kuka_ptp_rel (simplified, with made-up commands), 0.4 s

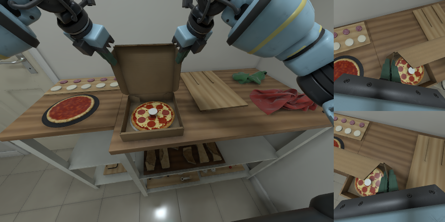R joints 132 28 -72 83 -101 86 24, 649 -117 229, 51 22 -83, 50 -87 7, 2. L joints 136 30 -77 83 -96 83 22, 650 130 233, 50 -23 -83, -51 -86 -7, 2. Torso joints 349. Base. Camera 215 -11 375, 72 -10 -68, -13 -99 0

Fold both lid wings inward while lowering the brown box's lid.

R: PTP_REL {A1 2.07, A2 -4.17, A3 -3.98, A4 5.61, A5 -10.47, A6 7.31, A7 36.71}
R: GRIP(0.0)
L: PTP_REL {A1 2.54, A2 -3.71, A3 -4.25, A4 6.60, A5 -10.67, A6 6.22, A7 37.73}
L: GRIP(0.0)
